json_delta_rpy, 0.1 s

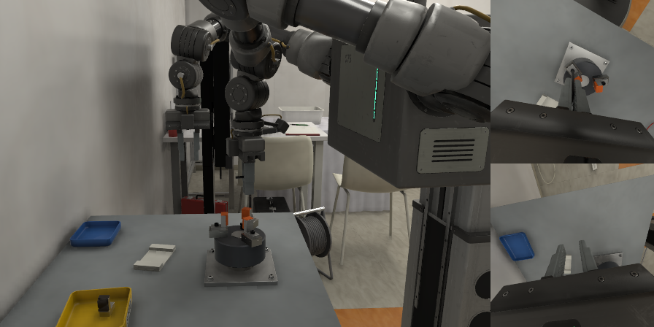R 460 -310 202, 0 0 -100, -100 3 0, 26. L 333 -101 172, -1 0 -100, -9 100 0, 4. Base. Camera 460 784 457, -13 -96 -25, -99 13 0

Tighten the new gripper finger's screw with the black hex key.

{"left": {"position": {"x": -0.2, "y": -0.9, "z": 0.0}, "rotation": {"roll": 0.0, "pitch": 0.1, "yaw": -12.6}, "grip": 0.00}}
